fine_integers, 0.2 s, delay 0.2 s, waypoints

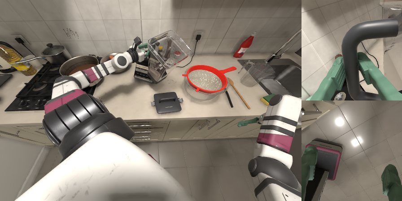R 564 -210 90, 0 0 -100, 0 -100 0, 100. L 526 440 295, 100 -4 0, -4 -99 -13, 14. Camera 106 52 582, 42 39 -82, 68 -73 0
56398,-21010,9027,31383,2,-8,10000,52645,43953,29478,-21685,1822,-21774,1384

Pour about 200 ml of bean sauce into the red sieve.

56198,-21168,9078,31413,-2,-1,10000,58881,40954,33206,-20505,5077,-20894,107
